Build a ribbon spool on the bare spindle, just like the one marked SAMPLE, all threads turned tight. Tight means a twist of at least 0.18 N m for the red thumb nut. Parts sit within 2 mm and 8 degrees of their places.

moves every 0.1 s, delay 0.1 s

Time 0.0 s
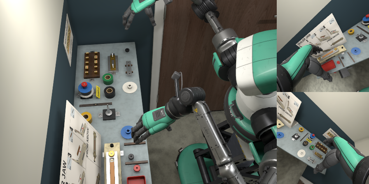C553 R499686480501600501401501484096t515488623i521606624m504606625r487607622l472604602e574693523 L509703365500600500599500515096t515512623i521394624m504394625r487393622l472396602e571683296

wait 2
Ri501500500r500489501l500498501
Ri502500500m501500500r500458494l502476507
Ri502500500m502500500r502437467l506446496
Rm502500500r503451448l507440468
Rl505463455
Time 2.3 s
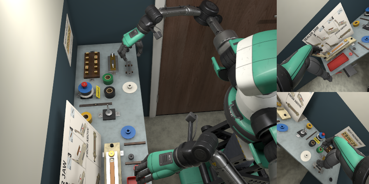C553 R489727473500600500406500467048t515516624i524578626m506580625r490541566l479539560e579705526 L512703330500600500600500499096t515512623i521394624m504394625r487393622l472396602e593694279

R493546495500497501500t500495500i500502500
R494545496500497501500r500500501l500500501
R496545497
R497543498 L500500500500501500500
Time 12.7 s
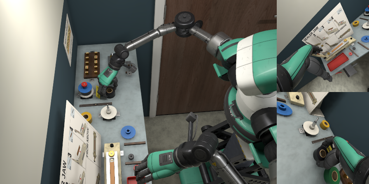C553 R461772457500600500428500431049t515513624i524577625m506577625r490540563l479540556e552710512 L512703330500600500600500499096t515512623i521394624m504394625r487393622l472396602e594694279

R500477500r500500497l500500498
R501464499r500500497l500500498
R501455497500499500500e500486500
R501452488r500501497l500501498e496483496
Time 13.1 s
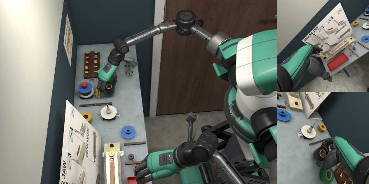C553 R461761457500600500428500431049t515513624i524576625m507577625r490540559l479540554e553708512 L512703330500600500600500499096t515512623i521394624m504394625r487393622l472396602e594694279

R501457477500499500500
R502469465500498500500
R502481457r499501499l500501499
R502490452500498500500
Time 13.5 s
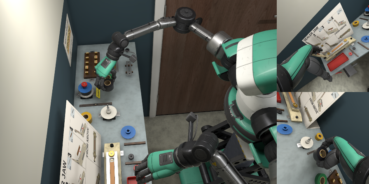C553 R462746447500600500429500430049t515513624i524576625m507577625r490541557l479541552e550703510 L512703330500600500600500499096t515512623i521394624m504394625r487393622l472396602e594694279

R502496452500498500500
R502499460500498500500r500502499e486493482
R501499471
R501499485
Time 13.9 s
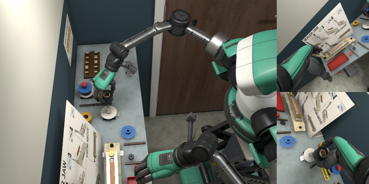C553 R462745429500600500431500428049t515513624i524576625m507577625r490543556l478542551e543700502 L512703330500600500600500499096t515512623i521394624m504394625r487393622l472396602e594694279

hold
hold
hold
R500511500
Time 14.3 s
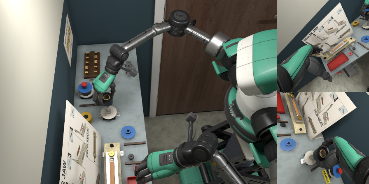C553 R462745427500600500431500428049t515513624i524576625m507577625r490543556l478542551e542700500 L512703330500600500600500499096t515512623i521394624m504394625r487393622l472396602e594694279

R499523499499500499500
R499533500t503521497m499489497
R499534500
R500531501
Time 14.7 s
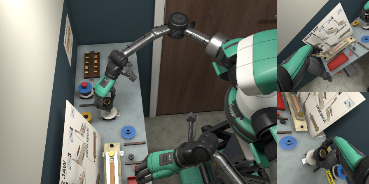C553 R462755427501600499431500428049t515513624i524576625m506577625r490543556l478542551e542703500 L512703330500600500600500499096t515512623i521394624m504394625r487393622l472396602e594694279

R500525500
R500519500e500504500
R501516500e498503499
R500509500t500522497e500500500
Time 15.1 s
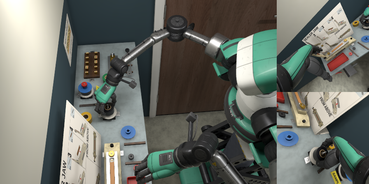C553 R462765427501600499431500428049t516513624i524576625m506577625r490543556l478542551e541707500 L512703330500600500600500499096t515512623i521394624m504394625r487393622l472396602e594694279

R500504500e500501500
hold
hold
Rt500517498i499492499m500492499
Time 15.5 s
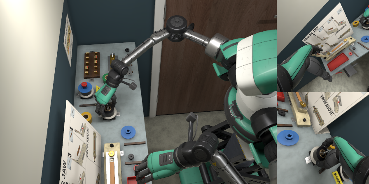C553 R462766427501600499431500428049t516513624i524576625m506576625r490543556l478542551e541707500 L512703330500600500600500499096t515512623i521394624m504394625r487393622l472396602e593694279

R500499501t500506500i500497500m500497500
Rt500499500i500501500m500501500
Rt500499500i500501500
Rt500498500i500502500m500502500
R500497500t500498500i500502500m500502500
R500487500t500495500i500507500m500506500r500499501l500499501
R500475500500502500500i500508500m500508500r500500503l500500503
